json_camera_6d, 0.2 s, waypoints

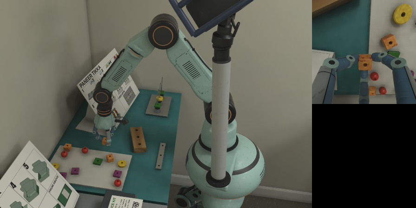R -222 158 1336, -5 82 58, -62 43 -66, 28, tips 0 -20 147, 21 13 147, -18 11 146. Base. Camera 978, 4 -82 -58
{"arm": {"position": [-0.222, 0.158, 1.336], "rotation": [0.785, 0.389, -0.481, -0.617, 0.429, -0.660], "gripper": 0.028, "thumb": [0.000, -0.020, 0.147], "index": [0.021, 0.013, 0.147], "middle": [-0.018, 0.011, 0.146]}, "base": [0.000, 0.000, 0.000]}

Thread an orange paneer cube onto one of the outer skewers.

{"arm": {"position": [-0.191, 0.120, 1.354], "rotation": [0.786, 0.387, -0.483, -0.617, 0.432, -0.658], "gripper": 0.013, "thumb": [0.000, -0.011, 0.143], "index": [0.010, 0.004, 0.142], "middle": [-0.009, 0.006, 0.142]}, "base": [0.000, 0.000, 0.000]}
